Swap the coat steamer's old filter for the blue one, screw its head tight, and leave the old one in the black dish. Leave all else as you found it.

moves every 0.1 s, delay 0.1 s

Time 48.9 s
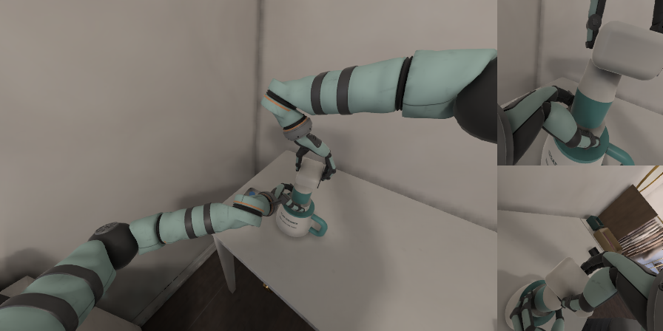C538 R541571335500600500595500468052t514509605i516573605m503573605e566510288 L539601335587550500500500400059t512496605i517424605m504424605e430586292 E500526

R502501501500456500500
R502500500500464500500
R501500500500473500500
R501500500500485500500
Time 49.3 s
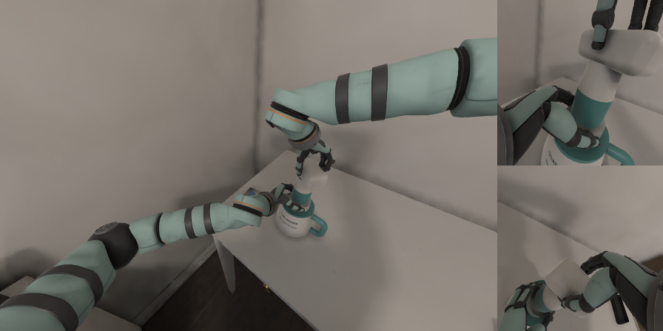C538 R541571336500600500594500533051t514510604i516574605m503573605e575506284 L539601335587550500500500400059t512496605i517424605m503424605e430586292 E500526

R501500499500495500500t502545483i501469494m501483497
hold
hold
R502499499t501538489i500475497m501486498
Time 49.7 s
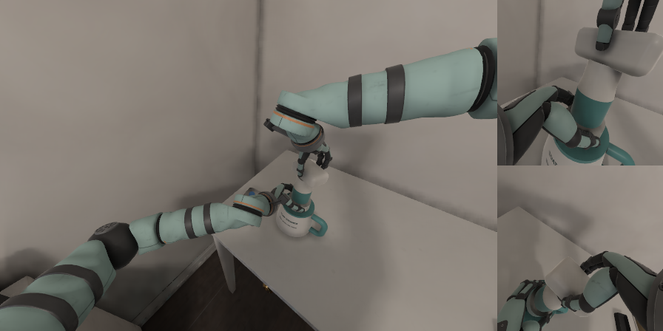C538 R540571336500600500589500546052t513510604i518574605m503574605e577505283 L539601335587550500500500400059t512496605i517424605m503424605e430586292 E500526

R502497499t500515498i499490500m500494500
R501492498t501500500i499500500m499500500
R500486498500501500500t501499500i499501500m499501500
R499480499500507500500t500499500i500502500m500502500
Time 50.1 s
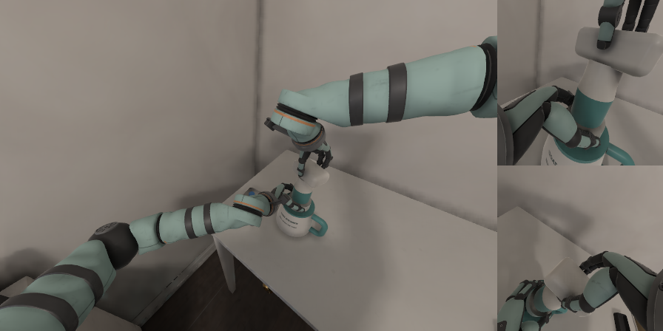C538 R541571335500600500589500546054t513508604i518574606m504574606e577505282 L539601335587550500500500400059t512496605i517424605m504424605e430586291 E500526

R497482499500516500500t500499500i500502500m500502500
R497489499500527500500t500496499i500505500m500505500e478504508
R499496499500536500500t500488499i500510500m500510500
R500500500500542500500t500485500i500512499m500512500
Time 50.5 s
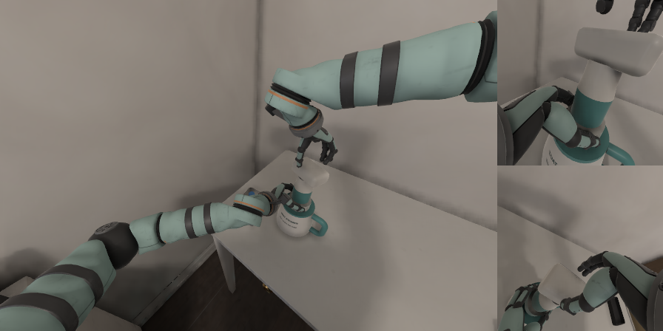C538 R540564335500600500597500522059t513506604i518577606m503577605e571502282 L539601335587550500500500400059t512496605i517424605m504424605e430586292 E500526

R500499499501546500500t499489500
R500499498500548499500
R500499498500548500500i500501500m500500499
R500499498500548500500t500501500i500499500m500497499
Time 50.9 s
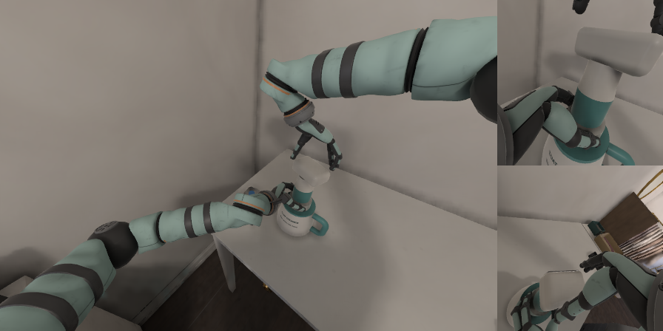C539 R540563335500600500589500454081t513492604i518588605m503589606e560506286 L539600335587550500500500400059t512496605i517424605m504424605e430586291 E500526

R501499498500548500500i500498501m500497500
R501500499500548500500
R501500498500548500500
R501500497500548500500e528519508
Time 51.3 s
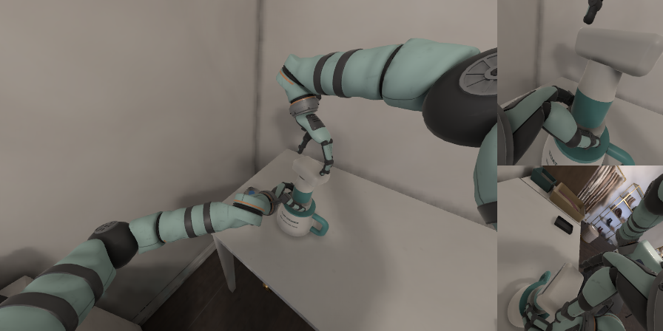C539 R540563335500600500533500406081t513493604i517586605m503586605e558513291 L539600335587550500500500400059t512496605i517424605m504424605e430586291 E500526

R501500497500548500500
R501500497501548500500
R501499497501548500500
R500498498501545501500
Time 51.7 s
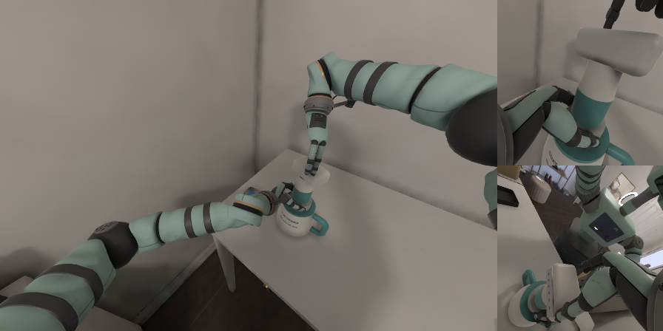C539 R540563335501600500461500408080t513493604i517586605m503586605e575521292 L539600334587550500500500400059t512496605i517424605m504424605e429586291 E500526

R499498498501540501500
R498498498500533501500
R498498499501525501500
R498498499501514501500
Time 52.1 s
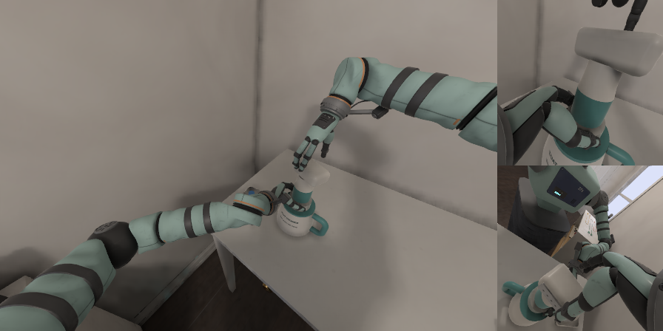C539 R540563335501600499415500448080t513493604i518586605m503586605e592526287 L539600335587550500500500400059t512496605i517424605m504424605e429586291 E500526

hold
R499499498
hold
R500500499t500504500i500498500m500497500 Li500531495m499517497
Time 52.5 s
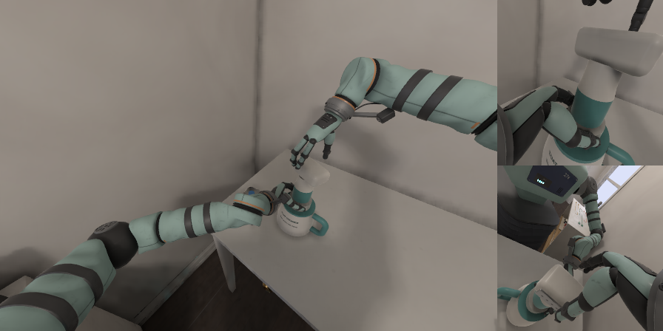C539 R540563335500600500409500459080t513493604i518586605m503586605e596526285 L539600335587550500500500400059t512496605i517424605m504424605e429586291 E500526

R500507499t500510500i500493500m500492500
R500515498500499500500t500513500i500489500m500488500
R501516498500498500500t500513500i500489500m500488500
R501512498t500513500i500489500m500488500
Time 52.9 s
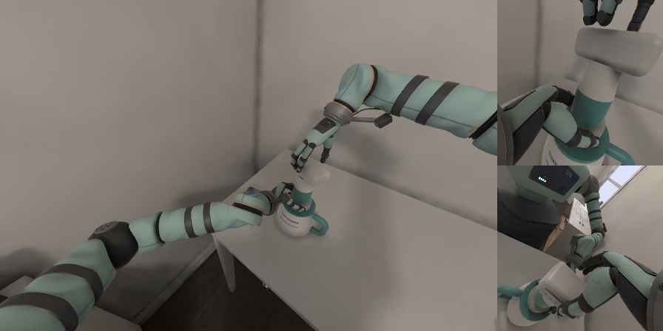C539 R540567335500600500409500458064t513502604i517579606m503579605e597528285 L539600335587550500500500400059t512496605i517424605m502424605e429586291 E500526

R499507498500498500500t500501500i500489500m500488500
R498503498500495500500t500504500i500501500m500500499
R498502499500489499500t501522498i500492499m500496499
R499501500500481499500t502540491i500482497m500491498
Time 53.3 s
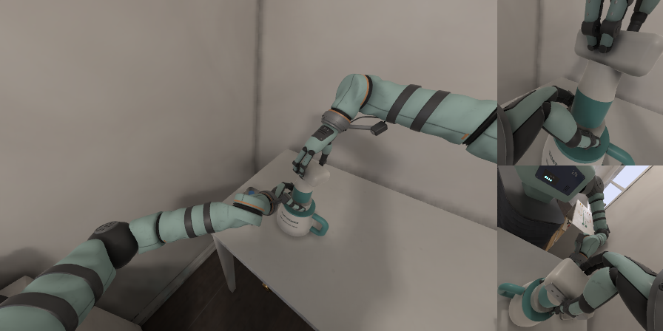C539 R540571335500600500411500454055t513503604i517570606m503570606e596530286 L539600335587550500500500400059t512496605i517424605m502424605e429586292 E500526

R498499500500471500500t504549484i500472494m501485497
R497499499500462500500
R496499499500454500500t504548483i499470493m501483496
R496499498500450499500
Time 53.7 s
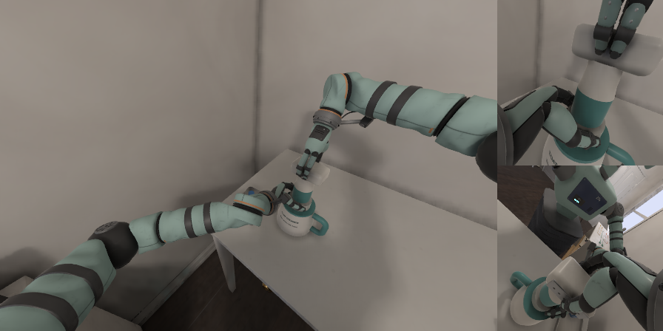C539 R540571336500600500438500422052t513507604i518571605m504571605e585528291 L539600335587550500500500400059t512496605i517424605m502424605e429586291 E500526

R496499497500449499500
R496499496500448500500
R497499496500447500500
R498499496500447499500
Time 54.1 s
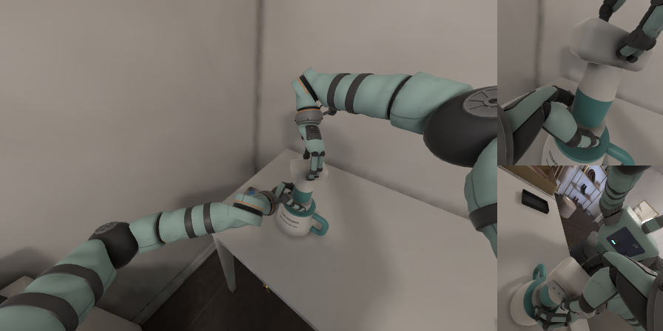C539 R539571336499600501510501401052t513507604i516571605m503571605e565520293 L539600335587550500500500400059t513496605i518424605m503424605e430586291 E500526

R498499496500448499500
R499499495499448499500
R500499495499448499500
R501499496500448499500
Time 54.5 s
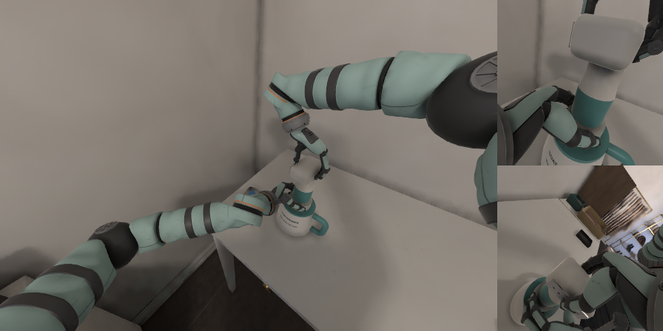C539 R539571335499600500578501438052t514507605i516571605m503571605e560511290 L539600335587550500500501400059t512496605i518424605m503424605e430586291 E500526

R501499496500447499500
R501499496500448499500
R502499496500448499500
R503499497500449499500t502548483
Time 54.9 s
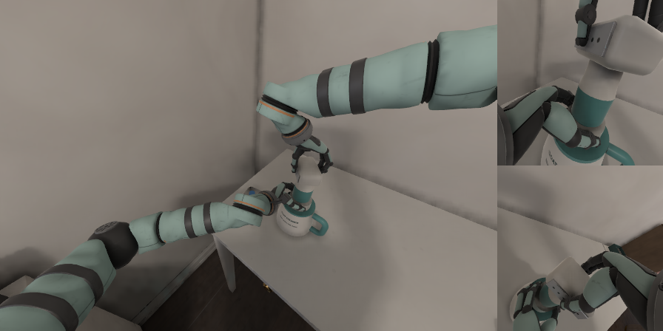C539 R538571335500600501599500513051t514507605i516571605m503571605e568504284 L539600335587550500500500400059t513496605i517424605m502424605e430586291 E500526

R503499497500453499500
R503499498500457499500e536506490
R502499499500465499500
R502499499500475500500
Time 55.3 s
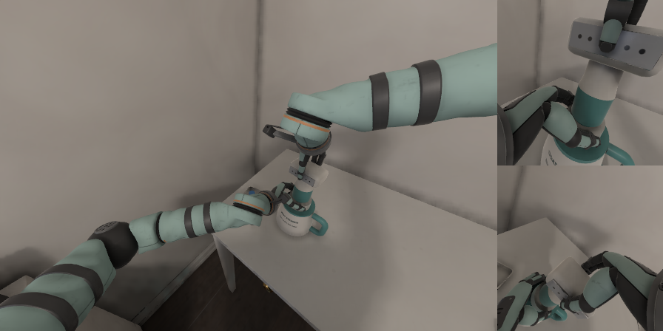C538 R538571334500600500566500575052t514507605i516571605m503571605e584503278 L539600335587550500500500400059t513496605i517424605m502424605e430586292 E500526

R502499499501486500500
R501500499
hold
R501500500
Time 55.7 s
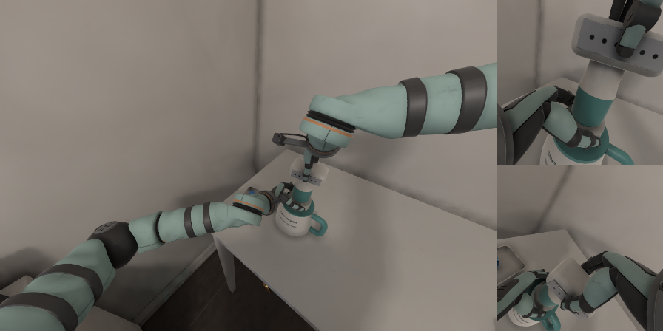C538 R539571334499600500546500589052t513507604i516571605m503571605e591505276 L538600335587550500500500400059t513496605i517424605m502424605e430586292 E500526

Lt503459490i500525497m501514498
Lt502462493i500522499m501512499
Lt501478499i501509502m501508500
Lt501496502i502497502m502497501
